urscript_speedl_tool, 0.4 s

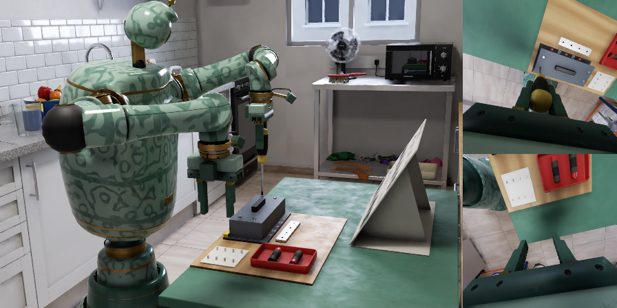R -43 391 1094, 0 100 1, 92 0 -39, 50. L 77 344 1519, -1 100 -2, -29 -2 -96, 29. Base. Camera 568, -1 24 97, 100 3 0

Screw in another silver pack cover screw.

speedl(in_tool([0.000, 0.000, 0.000, 0.00, 0.00, 0.00]), a=5) # right
rq_move(139) # right
speedl(in_tool([0.003, -0.005, 0.000, -0.02, 0.00, 2.24]), a=5) # left
rq_move(255) # left
set_base([0.000, 0.000, 0.000])
